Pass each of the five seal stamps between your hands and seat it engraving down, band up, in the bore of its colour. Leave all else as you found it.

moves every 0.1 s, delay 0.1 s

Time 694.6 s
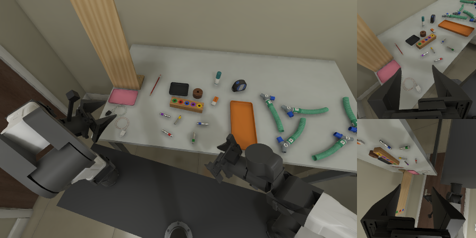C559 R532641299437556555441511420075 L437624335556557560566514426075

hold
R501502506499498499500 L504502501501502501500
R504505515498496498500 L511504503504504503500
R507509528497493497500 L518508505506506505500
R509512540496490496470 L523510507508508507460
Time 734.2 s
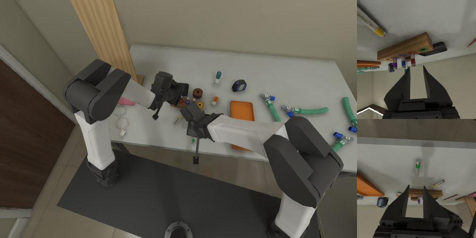C559 R523670335507583555401499514034 L500660382551551569423492564032

R503510500502499496500 L496498502503504502500
L498498501
hold
hold
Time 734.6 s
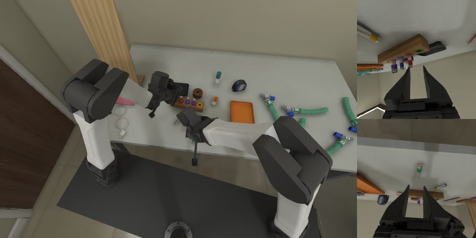C559 R523673335510581557401503513034 L499660383553551568427488567032

R500509503500501499500
R499517506
R498521507500501500500
R500518507
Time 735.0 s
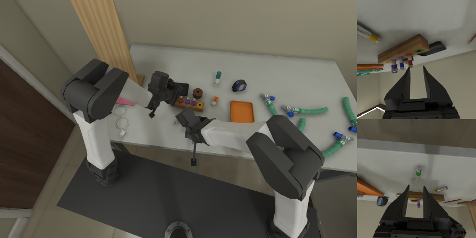C559 R523678337511582557401504514034 L499660383553551568427488567032

R500513508
R500510508
R500508506
R500507504
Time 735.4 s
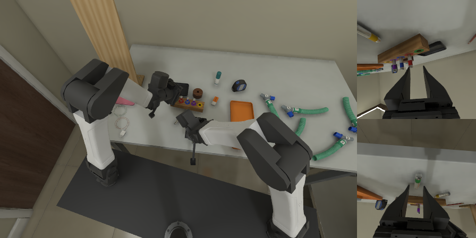C559 R524682339511581557401503515034 L499660383553551568427488567032

hold
hold
hold
R499501501500500500466
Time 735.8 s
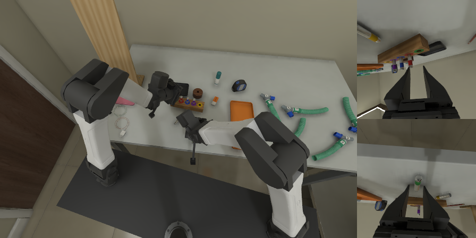C559 R524683339511581557401503515034 L499660383553551568427488567032

hold
hold
R501502501
R500498500499500501500
R499492498497501504500
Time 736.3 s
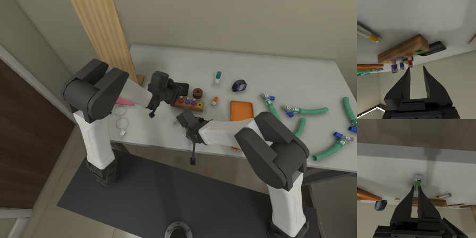C559 R524683340511581557401503515011 L499660383553551568427488567032

R498486498494503507500
R496479501492505510500
R493477506492506513500
R493478508491506515500
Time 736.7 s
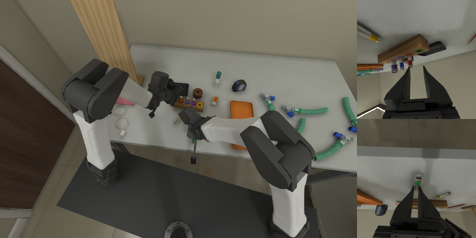C559 R523679338506588548402497519011 L499660383553551568427488567032

R493481509490506516500
R493482509489507516500
R492483509489507515500 L498495495502503501500
R493486508489507515500 L496489483504507503500
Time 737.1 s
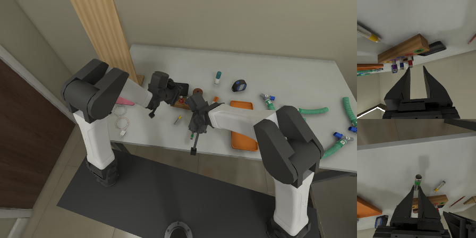C559 R521672341491594534406481529011 L499660382554551568427488567032

R493489508489507515500 L493482472507510505500
R492491509488507514500 L492477464508513507500
R490491510488506515500 L493476458509516508500
R490490510488506515500 L493478455509517508500
